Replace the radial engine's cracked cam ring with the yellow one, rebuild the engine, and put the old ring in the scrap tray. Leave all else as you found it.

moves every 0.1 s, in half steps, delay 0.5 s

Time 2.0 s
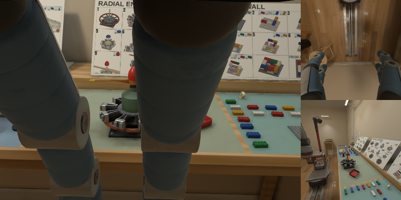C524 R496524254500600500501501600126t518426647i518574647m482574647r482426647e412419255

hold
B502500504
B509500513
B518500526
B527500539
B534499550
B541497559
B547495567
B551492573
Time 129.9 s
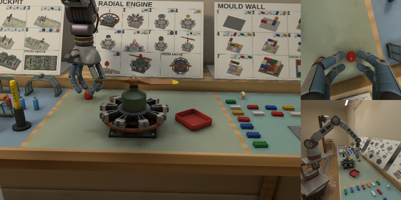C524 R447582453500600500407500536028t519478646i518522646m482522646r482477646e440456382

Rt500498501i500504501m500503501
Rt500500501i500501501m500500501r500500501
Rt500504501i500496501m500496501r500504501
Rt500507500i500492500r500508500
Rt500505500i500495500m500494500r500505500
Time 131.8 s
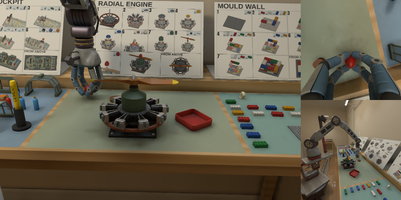C524 R447580453500600500407500536003t519491646i518510646m482509645r482491645e440456383

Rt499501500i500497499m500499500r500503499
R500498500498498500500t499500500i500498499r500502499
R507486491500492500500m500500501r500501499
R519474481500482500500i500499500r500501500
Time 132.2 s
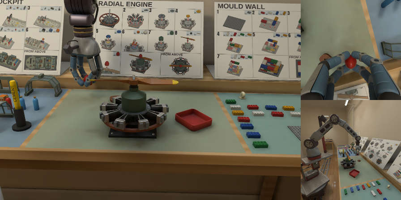C524 R447573453500600501407500536002t519491645i518509646m482509645r482491645e440452379

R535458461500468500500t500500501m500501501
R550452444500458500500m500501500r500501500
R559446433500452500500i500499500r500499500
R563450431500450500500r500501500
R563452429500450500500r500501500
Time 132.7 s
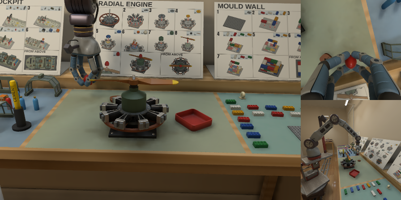C524 R448573452500600500406500534002t518491645i518509646m482509645r482491646e440451379

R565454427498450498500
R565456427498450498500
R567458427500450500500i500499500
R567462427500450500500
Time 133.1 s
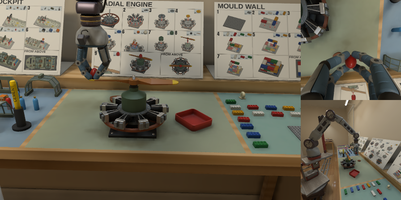C524 R457563441500600500400500505003t519491646i518510646m482510646r482491646e445441368

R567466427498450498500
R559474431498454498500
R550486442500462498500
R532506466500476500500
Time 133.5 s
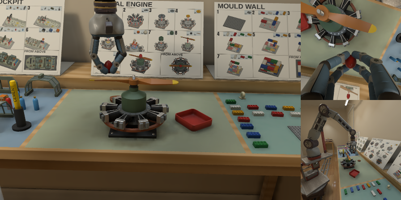C524 R471553425500600500405500468003t519491646i518510646m482511646r482490646e449432354

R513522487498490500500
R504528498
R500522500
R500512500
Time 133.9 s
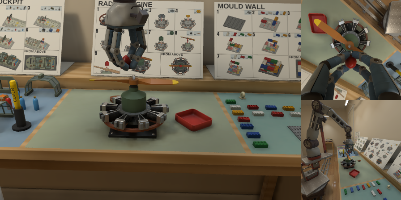C524 R485545410500600500423500436003t519491646i518510647m482511646r482490646e453426342

hold
Rr500501500
R500500500
hold
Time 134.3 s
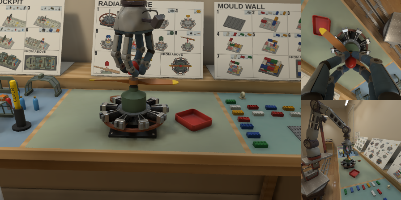C524 R489549405500600500430500428003t519491646i518510647m482511646r482490646e455426341

Rt500498500i500502500m500501501r500499500
Rt500495500i500505500m500504501r500495500
Rt500493500i500507500m500506500r500493500
Rt500494500i500507500r500493500
Ri500504500r500494500
Rr500498500
hold
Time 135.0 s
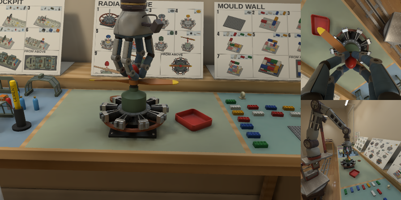C524 R489550405500600500430500428004t519490647i518510647m482511646r482490647e455427342

hold
hold
Rt500504500i500497500m500497500r500503500
Rt500505500i500495500m500496500r500505500
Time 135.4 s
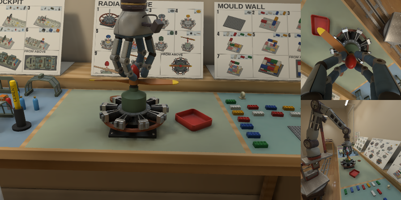C524 R489550405500600500430500428018t519483647i518517646m482516646r482483647e455427342

Rt500505500m500496500r500505500
Rt500504500i500495500m500496500r500505500
Rt500502499i500497499m500498499r500503499
Rt500505498i500492497m500492497r500508497
Rt500509496i500487494m500487495r500514494
Rt500507497i500490496m500489496r500512495
R500500500500508500500
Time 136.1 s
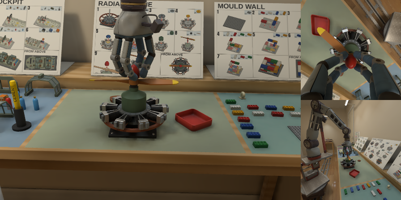C524 R489550405500600500430500428010t519487647i518513647m482514646r482486647e455427342

R500502500500522500500
R500502500500548500500
R500502498500580500500r500508497
R500502498500600500500
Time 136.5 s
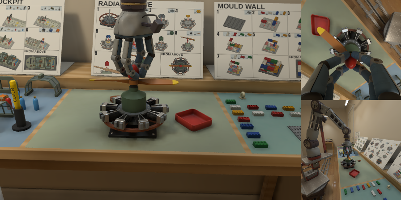C524 R489550405500600500430500428000t519492645i518508645m482509645r482490646e455427342

R500502498500606500500
R500502498500606500500t500506498i500491496m500490496r500510496
R500502498500606502500t500507497i500489495m500489495r500511495
R500502498500608502500m500488495r500512495
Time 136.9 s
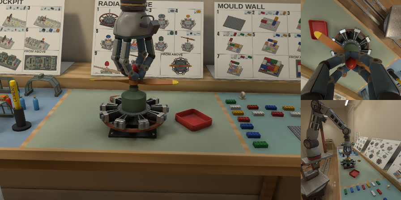C524 R489551405500600500418500443000t519493645i518507644m482508645r482492645e455427342

R502500498500608502500m500489495r500511495
R500500498498606500500t499506498i500491496m500490496r500509496
R500500498498606500500t499505498m500491496
R500500498500608502500i500492497r500507497
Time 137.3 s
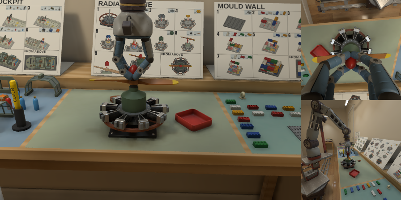C524 R489551405501600500401501515000t519493645i518506644m482508645r482492645e455427342

R500500498500608502500t500504498i500493497m500493497r500506497
R500500498500606500500t500503499i500494498m500494498r500505498
R500502500500606500500t500502499i500495498r500504499
R500500498500608500500m500495498r500503499
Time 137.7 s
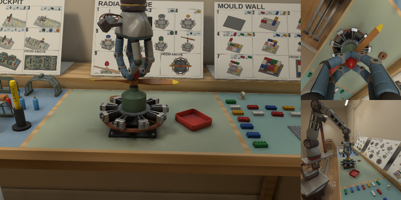C524 R489551405500600500442500581000t519494645i518507644m482508645r482493645e455427342

R502500498500608502500i500496499
R500502498500606502500t499502500m500496499r500503499
R500502498500606500500i500497499
R500502498500608500500m500497499r500502499
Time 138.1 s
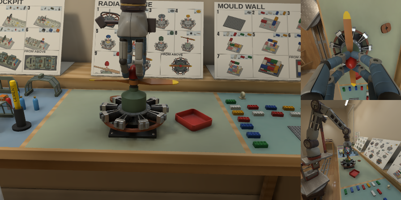C524 R489551405500600500518500598000t519494645i518507645m482508645r482493645e455427342

R500502498500608502500t499501499i500498499m500498499r500501499
R500502498498606502500i500499500m500499500r500501500
R500502498498606500500t499500500i500500501m500500501r500500501
R500502498500608500500
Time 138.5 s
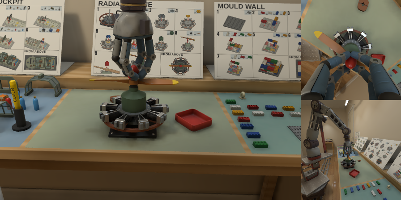C524 R489551405500600500583500556000t519493645i518507645m482508645r482493645e455427342

R500502498500608500500m500499500
R500502498500606500500i500501500m500500499
R500502498500606500500t500500499i500502500r500499500
R500502498500608502500t500499500m500501500
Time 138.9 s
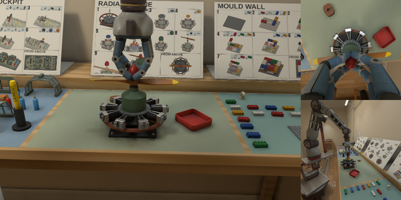C524 R489551405500600500598500480000t519492646i518507645m482508645r482492645e456427342

R500502500500608502500
R500500500500582500500t500501500i500501500m500499500r500501499
R500500500500540500500t500503499i500498499m500496498r500504498
Rm500497499r500504499
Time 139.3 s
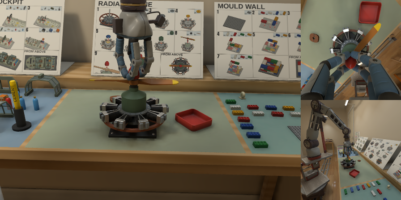C524 R489551405500600500554500416000t519492646i518507646m482509646r482491646e455427342

Rt499502499m500497499
hold
Rt499501500i500499500m500498499r500502499
Rt500497501i500503501m500502500r500498500
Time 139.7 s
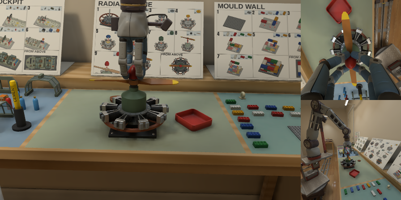C524 R489551405500600500484500401000t519491646i518507645m482509646r482491646e455427342

R500498498498498500500t500493501i500508502m500506501r500494501
R500496498498496500500t500492501i500509501m500507501r500493501
R500496500500472500500t500493500i500509501m500506501r500493501
R500498502502430500500i500504500r500494500
R500500500502402500500t500499500r500497500
R500500500500392498500r500500499
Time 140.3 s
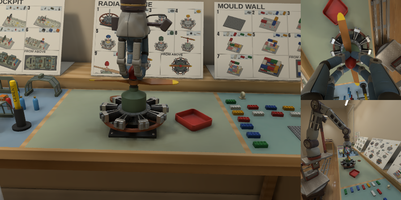C524 R489551405500600501479501402000t519492646i518508645m482509646r482491646e455427342

R500500500500390498500r500501500
R500500500500392500500
R500500500500392500500
R500500500500390500500
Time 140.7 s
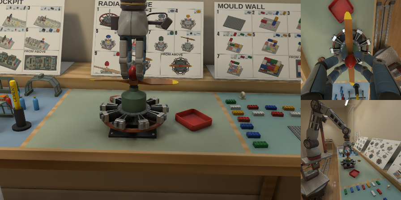C524 R489550405500600500505500400018t519483647i518517647m482516647r482483647e455427342

R500500500500390500500
R500500500500392500500
R500500500500392500500
R500500500500392500500
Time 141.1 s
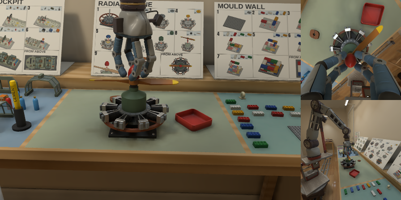C524 R489550405500600500575500434018t519483647i518517647m482516647r482483647e455427342

R500500500500392500500
R500500500502390500500
R500500500502390500500
R500500500500392498500
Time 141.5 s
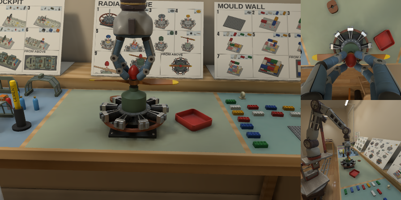C524 R489550405500600500600500510018t519483647i518517647m482516647r482483647e455427342

R500500500500392498500
R500500500500390500500
R502500500500390500500
R500500500500392500500
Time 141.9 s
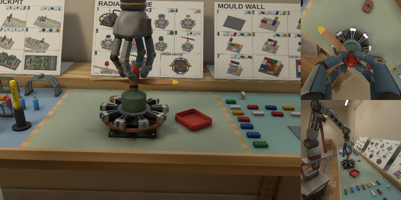C524 R489550405500600500561500579018t519483647i518517647m482516647r482483647e455427342

R500500500500392498500
R500500500500390498500
R500500500500390500500
R500500500500392500500
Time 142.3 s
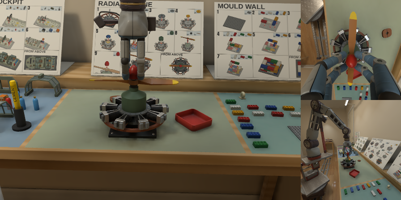C524 R489550405500600500485500599018t519483647i518517647m482516647r482483647e455426341

R500500500500392500500
R500500500500390498500
R500500500500390498500
R500500500500392500500
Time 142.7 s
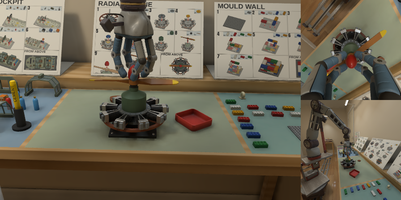C524 R489550405500600500417500556018t519483647i518517647m482516647r482483647e455426341

R500500500500416500500
R500500500500458500500
hold
hold
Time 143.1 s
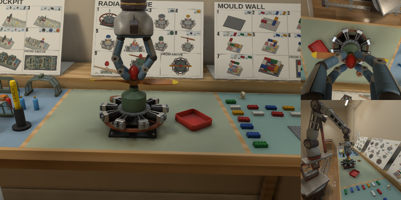C524 R489550405500600500402500479018t519483647i518517647m482516647r482483647e455427342

Rt500502500i500498500m500498500r500502500
Rt500505500i500495500m500494500r500505500
Rt500505500r500505500
Rt500505500i500495500r500505500
